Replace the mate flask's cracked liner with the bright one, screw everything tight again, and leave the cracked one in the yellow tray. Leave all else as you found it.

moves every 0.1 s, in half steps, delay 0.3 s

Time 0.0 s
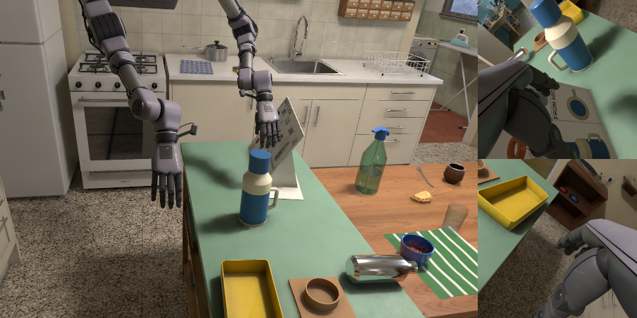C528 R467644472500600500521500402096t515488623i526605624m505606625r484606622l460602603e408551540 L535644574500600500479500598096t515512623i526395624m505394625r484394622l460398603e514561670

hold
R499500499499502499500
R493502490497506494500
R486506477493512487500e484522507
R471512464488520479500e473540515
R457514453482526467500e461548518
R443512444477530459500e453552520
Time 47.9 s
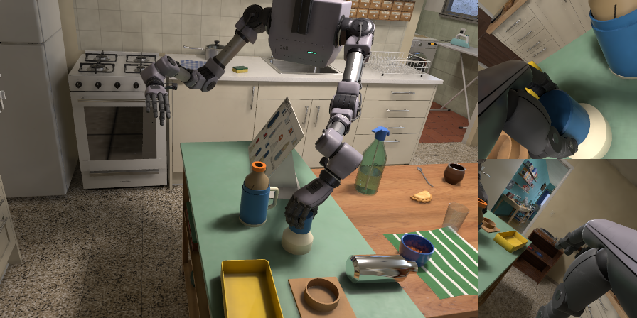C528 R446625556516582445524443422096t515487623i526604625m505606625r484607622l460603603e473618666 L562664477500600500593500538058t515489624i524417626m505416626r487423622l466422610e604604561

Lt501488499i499507499m500505499
Lt501500500i500500501m500501500
Lt500501500i500499500m500499500r500499500l500499500
Lm500499500
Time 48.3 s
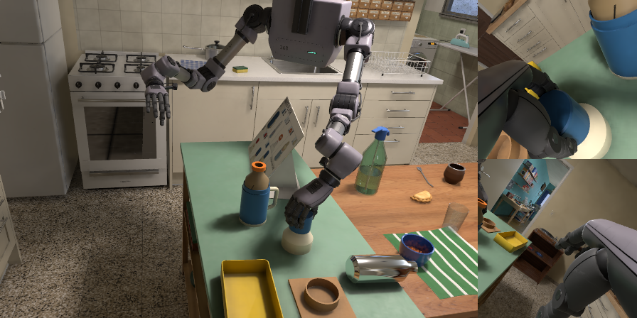C528 R446625556516582445524443422096t515487623i526604625m505606625r484607622l460603603e473618666 L562664477500600500593500538059t515490624i524417626m505416626r487423622l466422610e604604561

Lt499500500i500499500m500499500r500498500l500498500
Li500499500m500498500r500498500l500498500
Lt500504500i500495500m500495500r499494500l499495500
Lt500509500i501492500m500492500r499488500l498489499
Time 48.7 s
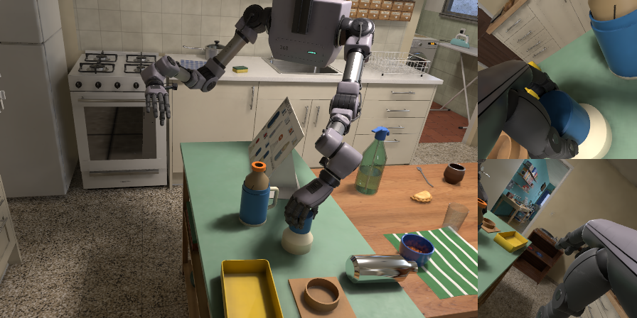C528 R446625556516582445524443422096t515487623i526604625m505606625r484607622l460603603e473618666 L562664477500600500593500538063t515492624i524415626m505414626r486422622l465421610e604604561

Lt500509500i501492500m500492500r499485500l497488498
Lm500496500
Lt500502500
hold
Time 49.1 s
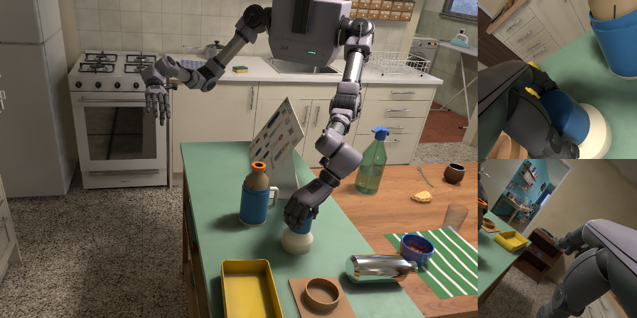C528 R446625556516582445524443422096t515487623i526604625m505606625r484607622l460603603e473618666 L562664477500600500593500538078t515499625i525407626m505406626r485411622l463410609e604604561

Ll500499500
Lt501499500
hold
hold
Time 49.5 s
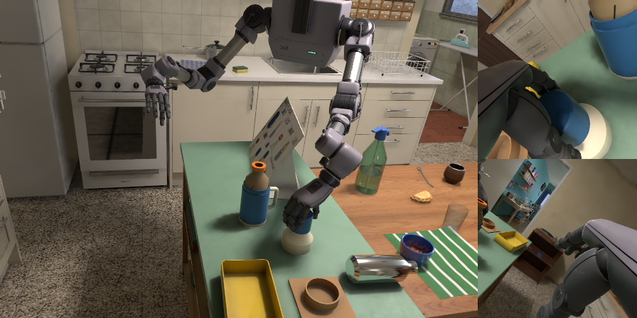C528 R446625556516582445524443422096t515487623i526604625m505606625r484607622l460603603e473618666 L562664477500600500593500538081t514502625i525406626m505405626r485405622l462407608e604604561

hold
hold
hold
hold
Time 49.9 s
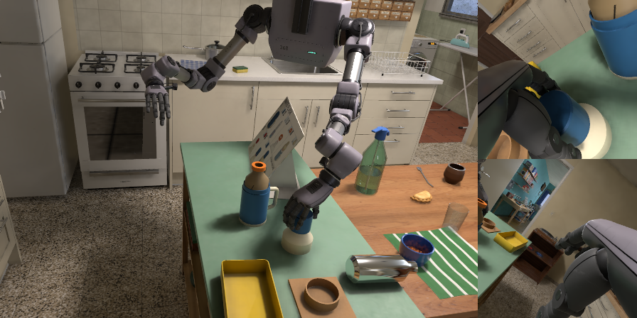C528 R446625556516582445524443422096t515487623i526604625m505606625r484607622l460603603e473618666 L562664477500600500593500538080t515501625i525406626m505405626r485405622l462408608e604604561

L500474500
L500446500t500499500m500501500r500501500l500502501
L500428497500502500500t500496500i500503500m500504500r500504500
L502426493500506500500
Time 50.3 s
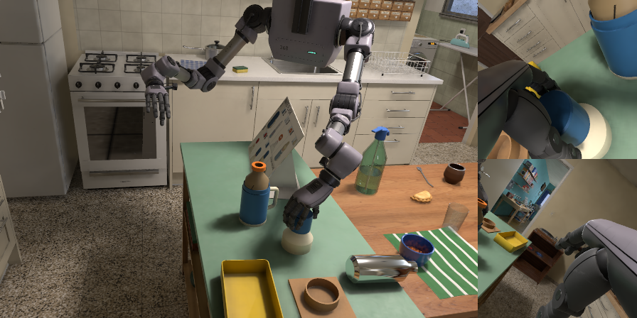C528 R446625556516582445524443422096t515487623i526604625m505606625r484607622l460603603e473618666 L562662477500600500593500538080t515500625i525406626m505405626r485405622l462408608e604604561

L509418489501514501500i500503500
L519410488501520501500t500496500i500501500
L538404491500526500500t500489500i500505500m500503499
L561410500501528499500t500501500i500501500m500501500
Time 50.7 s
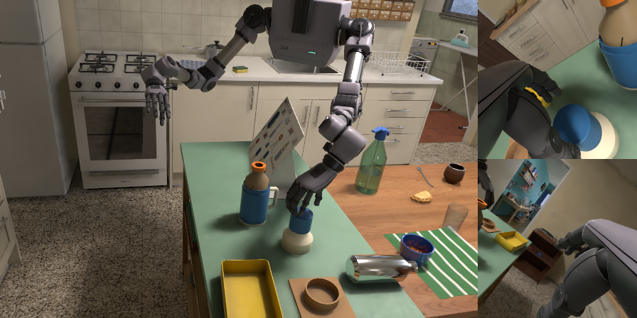C528 R446625556516582445524443422096t515487623i526604625m505606625r484607622l460603603e473618666 L562647476500600500594500533073t515497625i525408626m505409626r485409622l463410609e605602559

L585422510501528499500
L606430520500528500500m500499500
L618448533501528501500
L622464543503526500500
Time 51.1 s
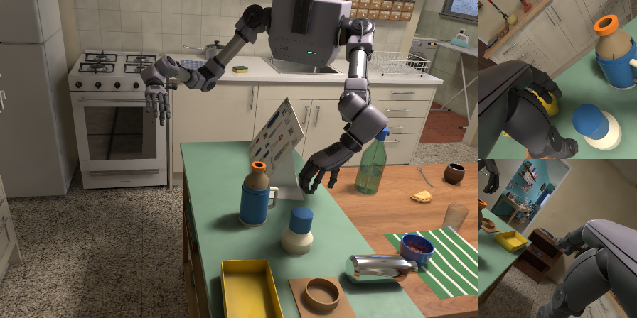C528 R446624556516582445524443422096t515487623i526604625m505606625r484607622l460603603e473618666 L573628476500600499599500515069t515494625i524410626m505410625r485409622l463410609e613597554

L621480553503524500500
L619490560503524500500
L619502569503524500500
L615510573503522500500
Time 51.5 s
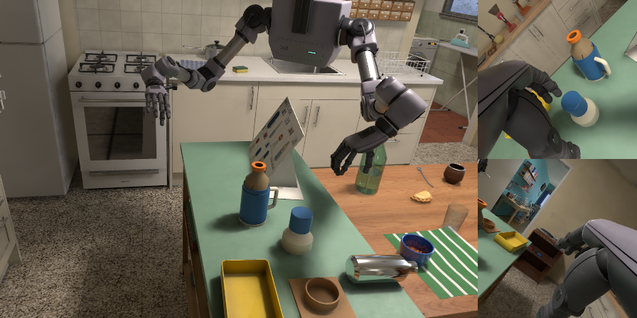C528 R446624556516582445524443422096t515487623i526604625m505606625r484607622l460603603e473618666 L597620484500600499600500497072t515497625i524410626m505410625r485409622l463410609e634599555

L607520580503520500500
L595524578503518500500
L563518553501512501500
L522506520
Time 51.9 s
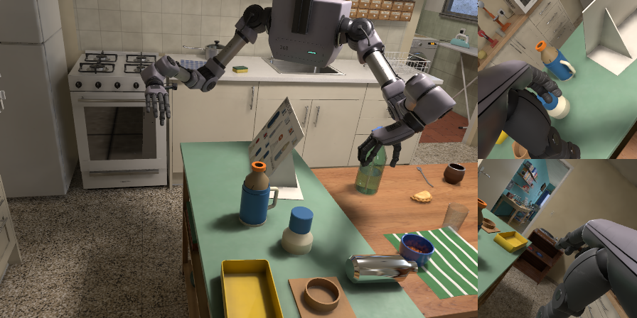C528 R446625556517582445524443422096t515487623i526604625m505606625r484607622l460603603e473617666 L620621498501600499598499481072t515497625i524410626m505410625r485409622l463410609e664598565

R497498497500500500500 L501502501
hold
hold
B499502496
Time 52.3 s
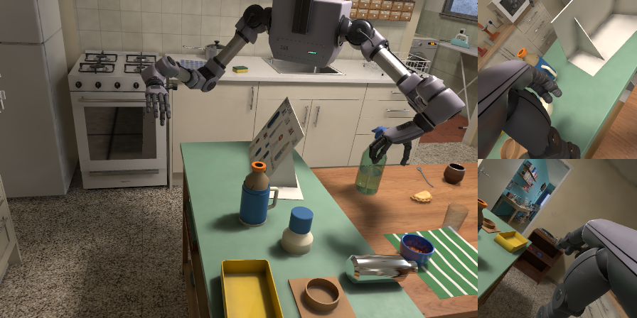C528 R446624556516582445524443422096t515487623i526604625m505606625r484607622l460603603e473617666 L628623505500600499597500476072t515497625i524410626m505410625r485409622l463410609e676593571

B497506488
B495511477
B493515468
B491519460
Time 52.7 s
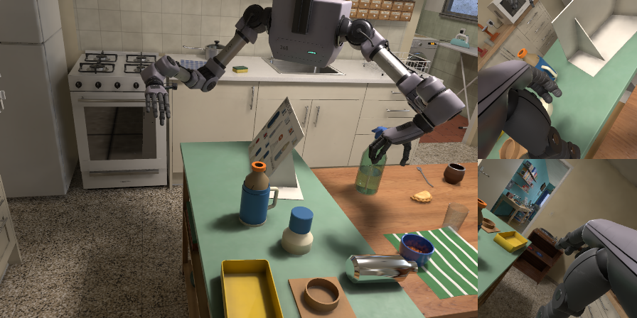C528 R445624558516582445523443421096t515487623i526604625m505606625r484607622l460603603e475617668 L627624505500600500597500475072t515497625i524410626m505410625r485409622l463410609e676593569

B489523452
B487527443
B486530437
R500500500 B485534430
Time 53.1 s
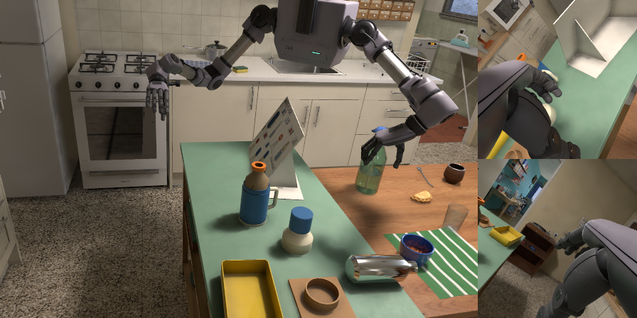C528 R443624573510582443514443419096t515487623i526604625m505606625r484607622l460603603e484617679 L618624500500600500593500464072t515497625i524410626m505410625r485409622l463410609e674593559

B484536424
B484538420
B483540417
B483542415
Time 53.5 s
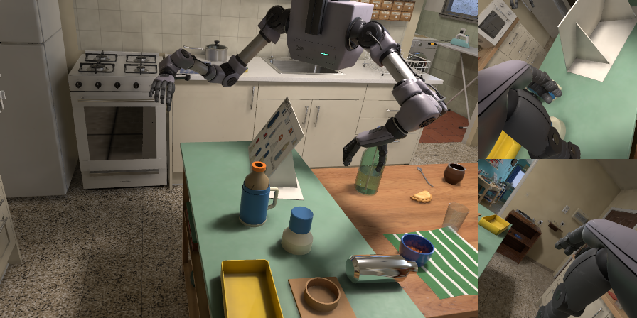C528 R444624600499582443498443418096t515487623i526604625m505606625r484607622l460603603e504617696 L601624494500600500585500447072t515497625i524410626m505410625r485409622l463410609e667593541

L501498499500500500500 B482541415
B482541414
B482541414
B483540418
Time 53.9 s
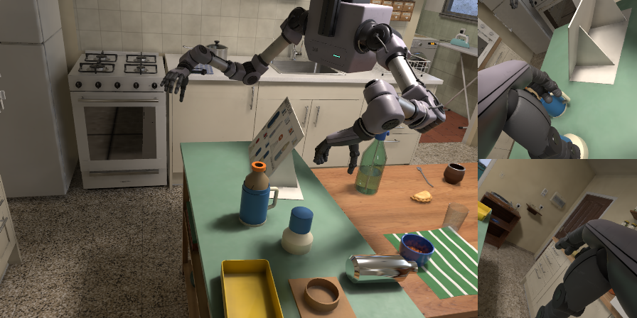C528 R451625632485582445479443421096t515487623i526604625m505606625r484607622l460603603e533617711 L579624492500600500569500428072t515497625i524410626m505410625r485409622l463410609e654593521

B484539418
B484537422
B485534430
B486531435
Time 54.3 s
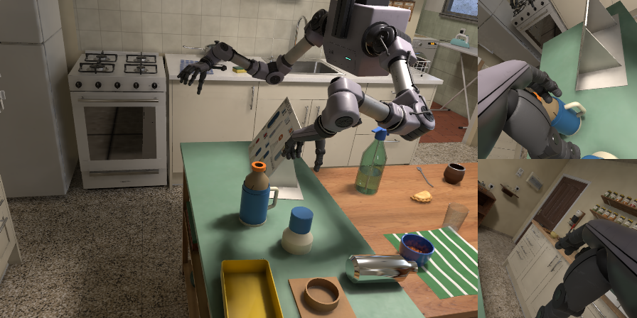C528 R466624662472582450460443429096t515487623i526604625m505606625r484607622l460603603e565617718 L556624495500600500550500413072t515497625i524410626m505410625r485409622l463410609e636593506

B488527442
B489524448
B490521457
B492517465
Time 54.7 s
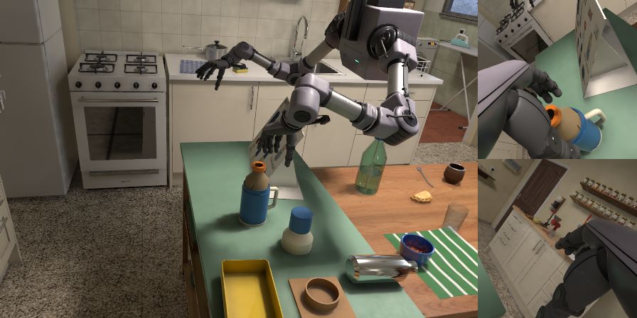C528 R483625682463582456447443437096t515487623i526604625m505606625r484607622l460603603e590617719 L539624501500600500533500405072t515497625i524410626m505410625r485409622l463410609e620593496

B494512474
B496507484
hold
hold
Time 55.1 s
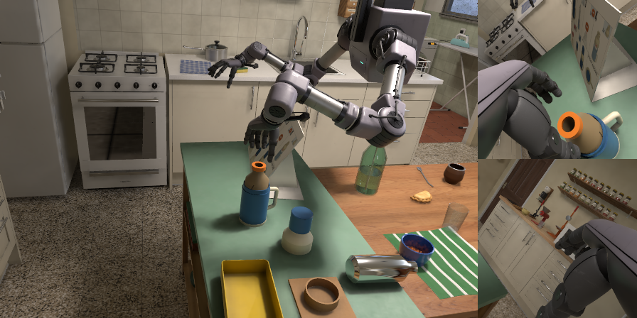C528 R494625691459582460441443443096t515487623i526604625m505606625r484607622l460603603e604618717 L531624506500600500522500403072t515497625i524410626m505410625r485409622l463410609e610593493

hold
hold
hold
L497520500t500499500m500502500r500501500l500501500
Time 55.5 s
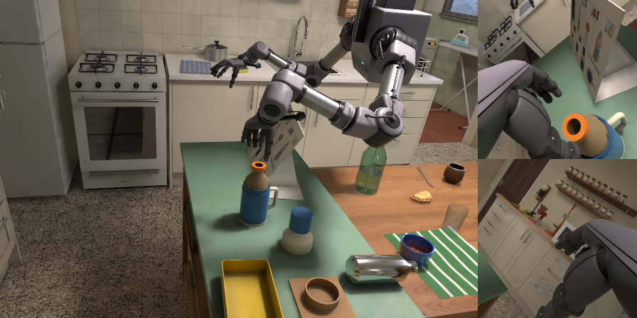C528 R495624693458582461440443444096t515487623i526604625m505606625r484607622l460603603e606617716 L530624506500600500521500402072t515497625i524410626m505410625r485409622l463410609e609593492

L496540501t500496500i500503500m500505500r500504500l501504501
L497550503m500505500l501505501
L499546501t500496500i500503500m500504500r500504500
L499536499t500497500i500504500r500503500
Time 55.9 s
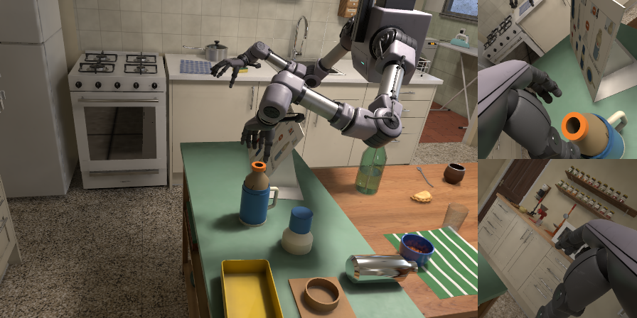C528 R495625693458582461440443444096t515487623i526604625m505606625r484607622l460603603e606618716 L529627506500600500521500402070t515496625i524410626m505412625r485410622l463412609e609595494

L499530501t500496500i500501500r500505500l501503500
L500518500t500483499i499508500m500505500r500505500l501504500
L500506500500502500500t499499500i500501500m500503500r500502500l500501500
Lt500499500i500504500m500505500r500503500l500502500
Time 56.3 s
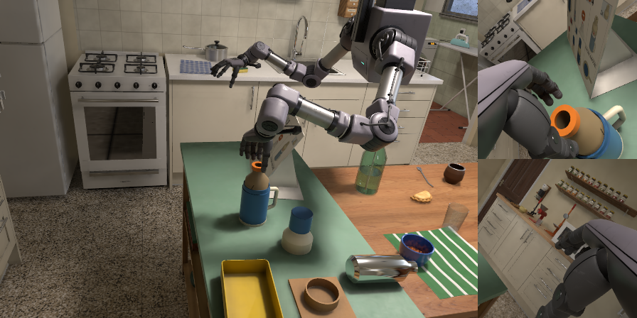C528 R495625693458582461440443444096t515487623i526604625m505606625r484607622l460603603e606617716 L529635507500600500521500402061t516491625i524415626m505415625r486415622l464416610e609599496

L499500501500500500500t500501500i500504500m500507500r501506500l501505500
Lt500495500i499509500r501509500l502509500
L500500500t500496500i499507500m500505500r500505500l502508499
Lt500496500i499505500m500505500r500505500l500502500
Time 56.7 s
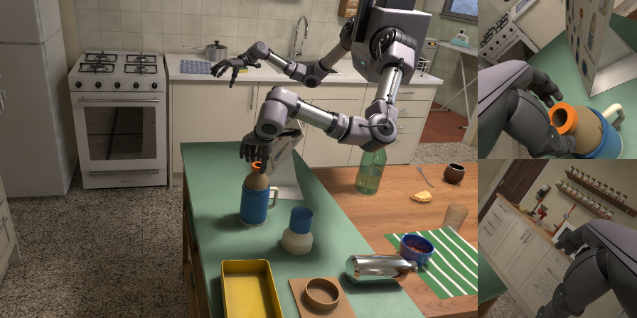C528 R495624693458582461440443444096t515487623i526604625m505606625r484607622l460603603e606617716 L529636507500600500521500402051t515486624i524419626m505421625r486420622l465420610e609599497

Lt500496500i500504500l500502500
Lt500498500m500501500r500503500l500502500
Lt501483497i499510498m500504499r500505500l501506500
Lt502469491i499516495m500507497
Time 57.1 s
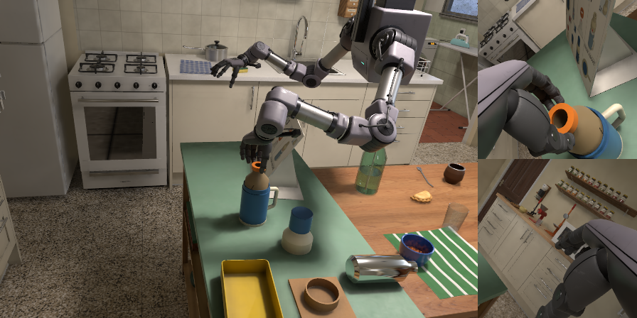C528 R495625693458582461440443444096t515487623i526604625m505606625r484607622l460603603e606617716 L529636507500600500521500402041t515482625i523427626m505427626r487428622l466426610e609599497

Lt503468490i499517495m500508497
Lt503476494i499516497m500509498
Lt503484497i499513498m500509499r500503500l500502500
L500498500t503486498i499512498m500508499
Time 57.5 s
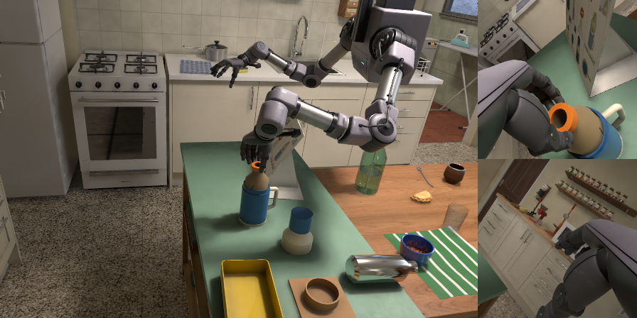C528 R495625693458582461440443444096t515487623i526604625m505606625r484607622l460603603e606617716 L529636507500600500521500402037t514479624i523427625m505426625r487432622l468432610e609599497

L500482500t502489498i499510498m500506499
L500464500t501491498i499507498m500504498
L503450500500502500500t501492499i500505499m500503499
L506446500500504500500t501494499i500504499m500502499
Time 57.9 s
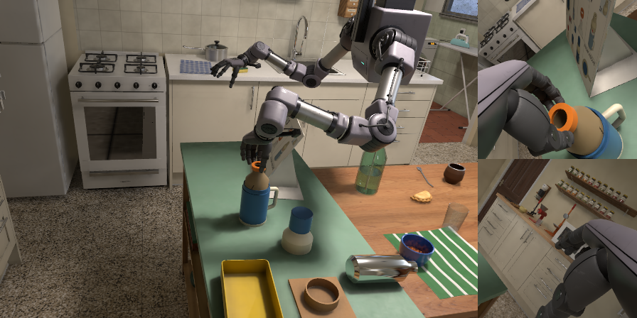C528 R495625693458582461440443444096t515487623i526604625m505606625r484607622l460603603e606617716 L529635507500600500521500402038t515481625i523428626m505428626r488435622l468434610e609599496

L516450502500512500500t501491499i500505500m500503500
L527458502500520500500t501489498i500506499m500503499
L541478505501526499500t501487498i499507499m500504499
L555504508501528499500
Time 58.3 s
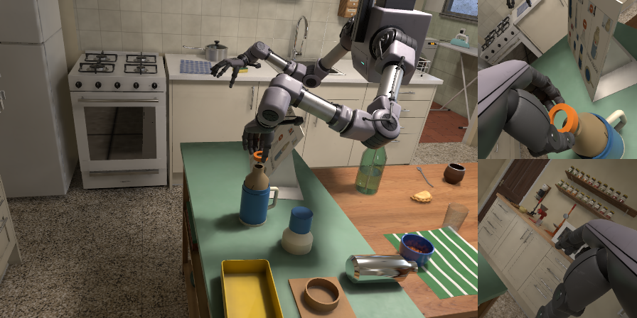C528 R495625693458582461440443444096t515487623i526604625m505606625r484607622l460603603e606617716 L530625507500600500517500401039t515482625i523428626m505428625r488435622l468434610e609594493

L569538511501530499500i499508498
L576566513500532500500
L580588514500530500500
L578598514500528500500
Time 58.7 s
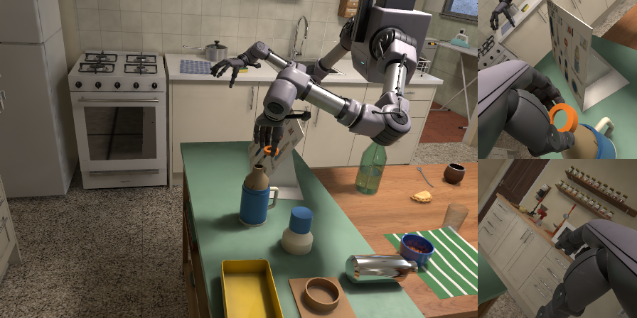C528 R495624693458582461440443444096t515487623i526604625m505606625r484607622l460603603e606617716 L541625508500600500498500400038t515481624i523428626m505428625r488435622l468434610e616588488

L572606514501526499500t501487498
L566610514501524499500t501486498
L561610514500524500500
L556610512500524500500
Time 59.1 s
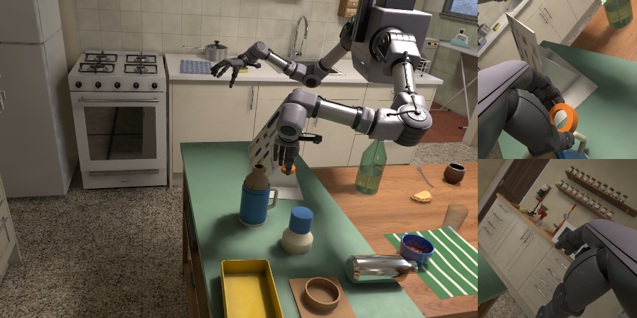C528 R495625693458582461440443444096t515487623i526604625m505606625r484607622l460603603e606617716 L557645511500600500477500403038t515481624i523428626m505428625r488435622l468434610e627589486

L548610512500526500500
L538604511500524500500t501488498
L522586509499516499500t501489498i500507499
L511568503497508500500
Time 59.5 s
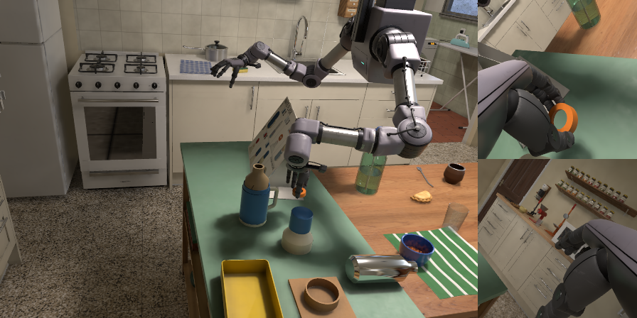C528 R495625693458582461440443444096t515487623i526604625m505606625r484607622l460603603e606618716 L568668514500600501460501408038t515481625i523428626m505428625r488435622l468434610e634604495

L503552500t501490498
L500538500
L499520501
Lt501491499i500505499m500503499
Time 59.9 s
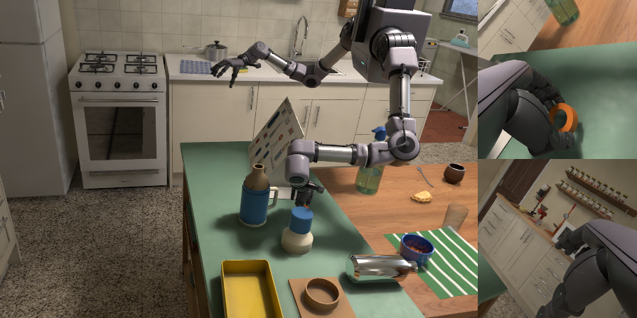C528 R495624693458582461440443444096t515487623i526604625m505606625r484607622l460603603e606618716 L572683515500600500453500412038t515481624i523428626m505428625r488435622l468434610e634615506

Lt501490499i500506499
Lt501489499
Lt501491499i500505499
Lt500497500i500502500m500501500
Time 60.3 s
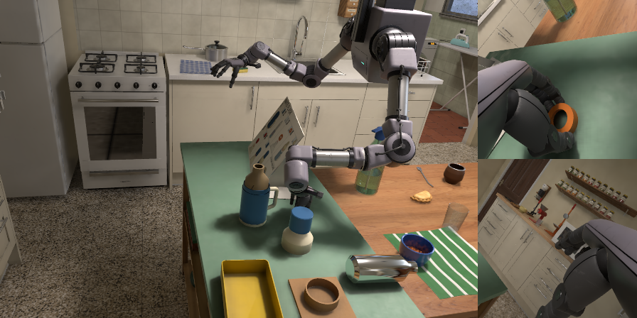C528 R495625693458582461440443444096t515487623i526604625m505606625r484607622l460603603e606617716 L572685515500600500453500412038t515482624i523428626m505428625r488435622l468434610e633617508

Lt500501500i500499500m500499500
Lr500499500l500499500
Lt500501500i500499500m500499500r500498500l500498500
Lt500501500i500499500m500499500
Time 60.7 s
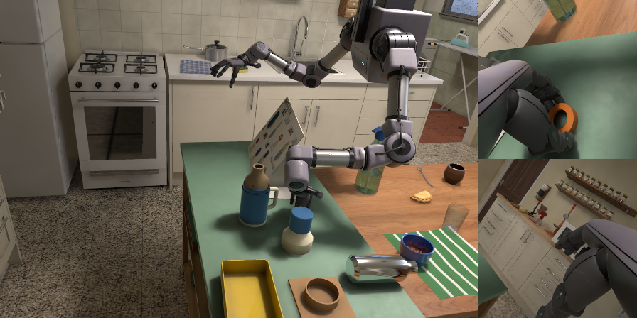C528 R495625693458582461440443444096t515487623i526604625m505606625r484607622l460603603e606617716 L572685515500600500453500412040t515482625i523427626m505427625r488435622l468434610e633617508

Lt500503500i500497500m500497500r500496500l499496500
Lt500506500i501492500m500493500r499492500l498492500
Lt500508500i501490500m500491500r499489500l497487500
Lt500505500m500492500r499488500l497486500
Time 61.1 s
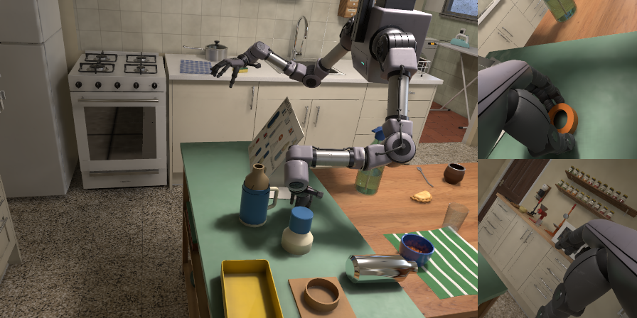C528 R495625693458582461440443444096t515487623i526604625m505606625r484607622l460603603e606617716 L572685515500600500453500412044t515484625i523426626m505425625r487433622l467431610e633617508

Lr499489500
hold
hold
hold
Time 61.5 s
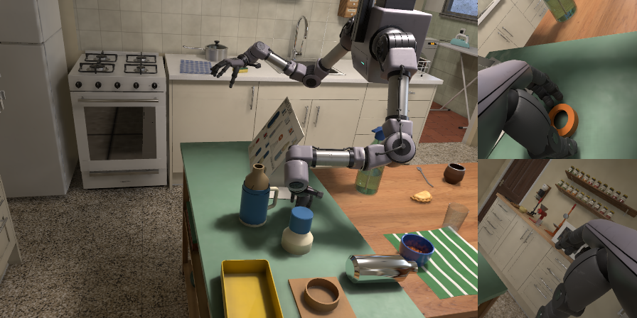C528 R495625693458582461440443444096t515487623i526604625m505606625r484607622l460603603e606617716 L572685515500600500453500412060t515491625i524416626m505416625r486419622l464415610e633617508

Ll500501500
hold
hold
L500482500
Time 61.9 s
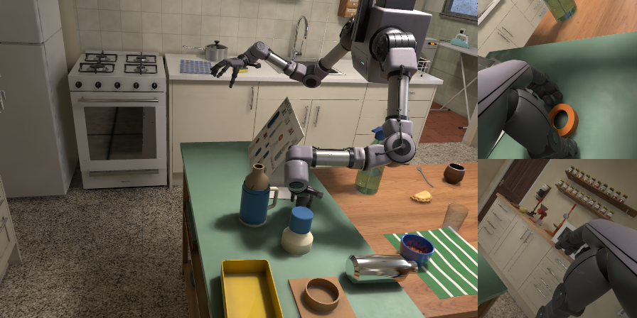C528 R495625693458582461440443444096t515487623i526604625m505606625r484607622l460603603e606617716 L572685515500600500453500412060t515491625i524416626m505415625r486416622l464415610e633617508

L500464500t500502500i500498500m500498500r500498500l500498500
L497448497
L493442496501498499500
L485426493501492499500
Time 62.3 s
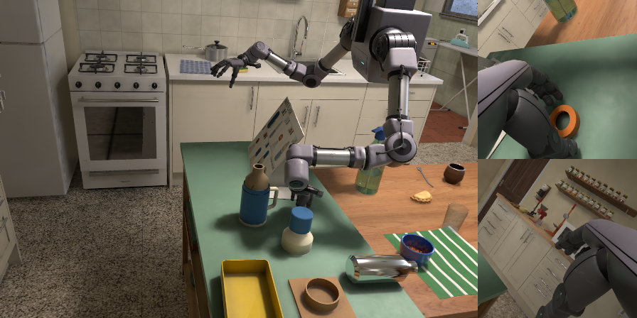C528 R495624693458582461440443444096t515487623i526604625m505606625r484607622l460603603e606617716 L572682515500600500453499412061t515491625i524415626m505415625r486415622l464415610e634615505

L473412490500488500500
L462396484500484500500
L451388484503482500500
L444390482503480500500
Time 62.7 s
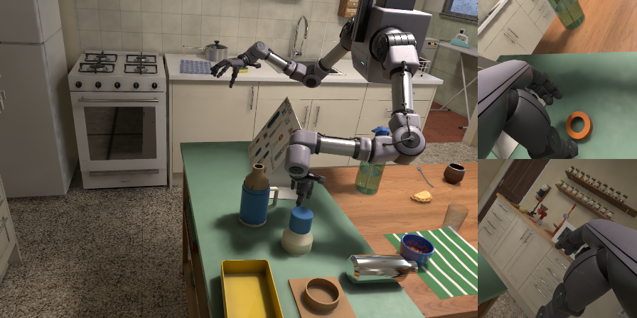C528 R495625693458582461440443444096t515487623i526604625m505606625r484607622l460603603e606617716 L569667514500600499457499410064t514493625i524414626m505414625r486414622l464414610e633604495

L435392482500478500500
L425400480500476500500
L416404479500474500500
L411420480501470499500
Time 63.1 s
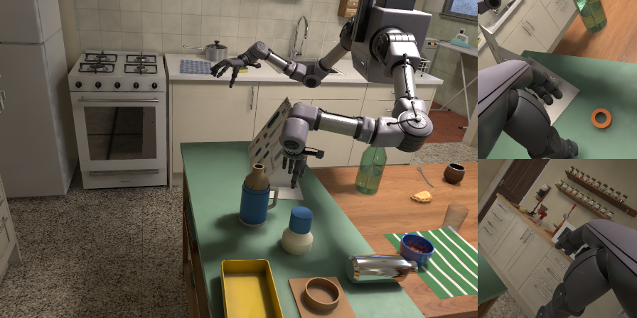C528 R495625693458582461440443444096t515487623i526604625m505606625r484607622l460603603e606617716 L558645510500600500470500405064t514493625i524414626m505414625r486414622l464414610e627590486

L408434483500466500500
L412456490500462500500
L428480494500462500500
L453506503500462500500
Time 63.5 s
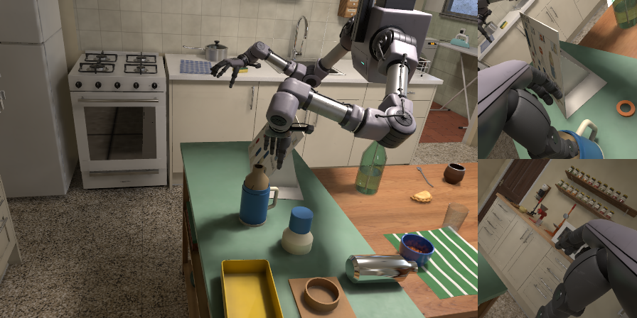C528 R495625693458582461440443444096t515487623i526604625m505606625r484607622l460603603e606618716 L540627506500600500491500400064t514493625i524414626m505414625r486414622l464414610e612592491

L476522509499464501500
L493522507499478501500
hold
hold
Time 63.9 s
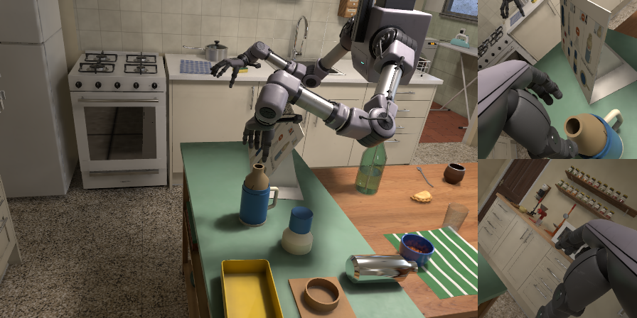C528 R495624693458582461440443444096t515487623i526604625m505606625r484607622l460603603e606618716 L529626506501600500517500402064t514493625i524414626m505414625r486414622l464414610e607595494

hold
L499528501t501500500m500502500r500501500l500501500
L499552501t501496500i500503500m500505500r500504500l501504500
L500558503
